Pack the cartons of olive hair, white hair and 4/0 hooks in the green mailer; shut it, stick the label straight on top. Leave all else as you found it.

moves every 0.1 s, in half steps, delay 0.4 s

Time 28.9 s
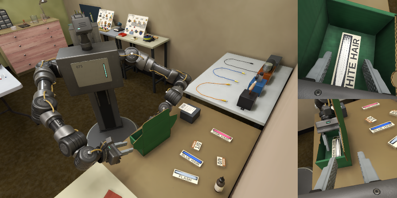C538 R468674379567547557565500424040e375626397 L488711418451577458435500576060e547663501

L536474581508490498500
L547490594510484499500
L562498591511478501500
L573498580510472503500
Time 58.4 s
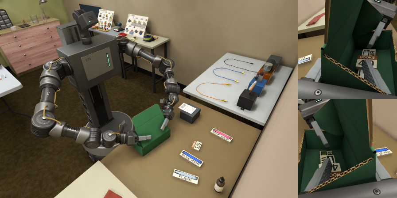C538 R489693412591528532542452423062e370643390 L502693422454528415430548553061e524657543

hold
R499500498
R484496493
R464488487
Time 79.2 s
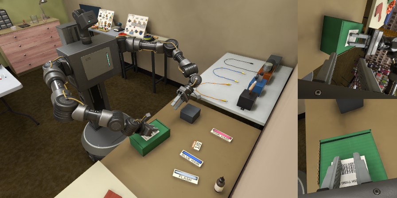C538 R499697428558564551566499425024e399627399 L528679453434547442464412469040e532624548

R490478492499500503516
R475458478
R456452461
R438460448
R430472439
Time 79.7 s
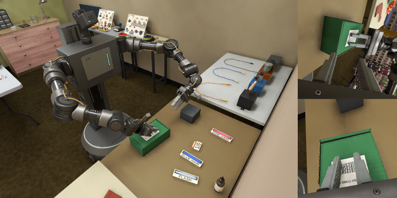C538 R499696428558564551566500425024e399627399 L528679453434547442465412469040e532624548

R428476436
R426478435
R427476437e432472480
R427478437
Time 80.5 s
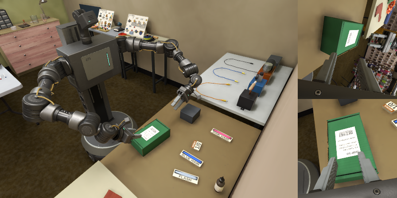C538 R474683406558564550566500425040e375616389 L528679453434547442465412469040e532624548

R481494484
hold
hold
hold
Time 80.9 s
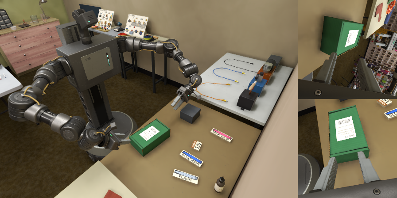C538 R461679395558564551566500425040e364612388 L528679453434547442464412469040e532624548

hold
hold
hold
hold
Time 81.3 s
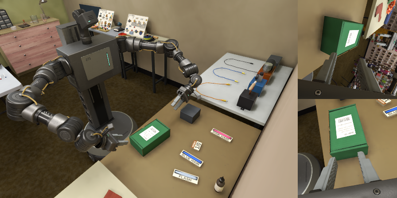C538 R460678393557564551566500425040e362611387 L528679453434547442465412469040e532624548

hold
hold
hold
hold
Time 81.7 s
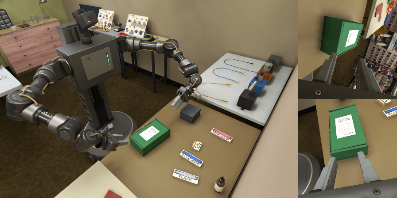C538 R460678393557564551566500425040e362611387 L528679453434547442465412469040e532624548

hold
hold
hold
hold
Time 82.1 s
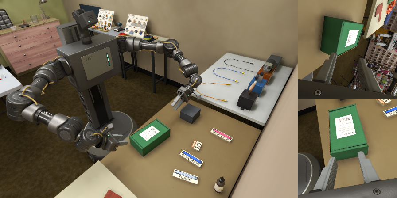C538 R460678393557564551566500425040e362611387 L528679453434547442465412469040e532624548

done
